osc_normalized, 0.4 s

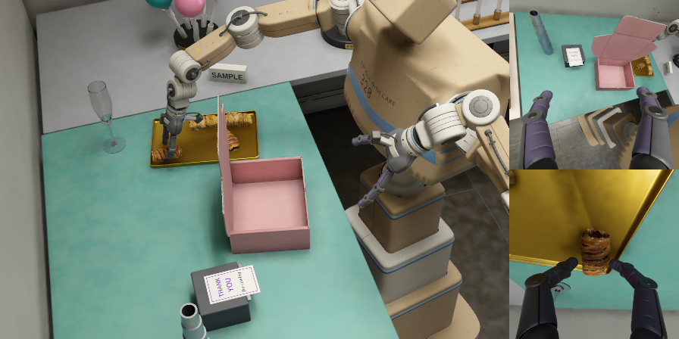R 559 -447 39, 33 -7 -94, 22 97 0, 48, tips 0 -33 146, 0 31 146. L 308 239 452, 48 -47 -74, -42 -87 27, 126, tips 0 75 146, 0 -74 147. Base. Camera 902 1130 1628, -25 -63 -73, -90 44 -7

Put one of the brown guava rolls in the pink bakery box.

[-0.008, -0.024, -0.088, 0.000, 0.000, 0.000, 0.25, 0.000, 0.005, -0.001, 0.000, 0.002, 0.000, 0.000, 0.000, 0.000, 0.000, 0.000, 0.000, -1.00, 0.000, 0.000, 0.000, 0.000, 0.000, 0.000, 0.000, 0.000, 0.000]
